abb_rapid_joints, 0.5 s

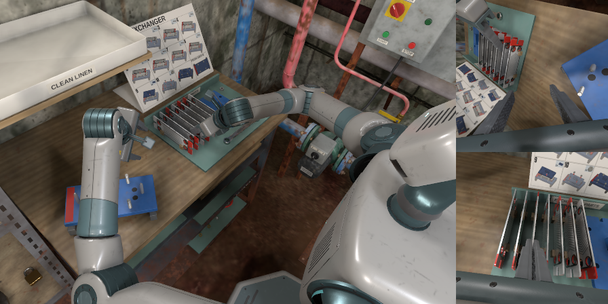R joints 52 49 -57 128 32 -96 -108, 632 -285 60, 63 -12 -76, -19 -98 0, 2. L joints 65 11 -46 90 -114 90 -101, 691 -69 152, 19 -54 -82, -27 78 -57, 76. Torso joints 636. Base. Camera 231 381 848, 24 -61 -75, -87 -48 11
T_ROB_R: MoveAbsJ [51.8,49.2,-57.2,127.7,31.9,-95.6,-107.8], vmax, fine, tool0;
T_ROB_R: g_MoveTo 2.3;
T_ROB_L: MoveAbsJ [64.7,11.2,-45.6,89.5,-114.0,90.4,-100.7], vmax, fine, tool0;
T_ROB_L: g_MoveTo 76.3;
Set_torso [635.6];
Set_base [0.0,0.0,0.0];

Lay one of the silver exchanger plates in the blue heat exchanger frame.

T_ROB_R: MoveAbsJ [57.3,49.9,-51.9,128.5,42.9,-96.5,-109.7], vmax, fine, tool0;
T_ROB_R: g_MoveTo 0.4;
T_ROB_L: MoveAbsJ [65.4,9.4,-46.5,87.6,-114.7,89.6,-100.5], vmax, fine, tool0;
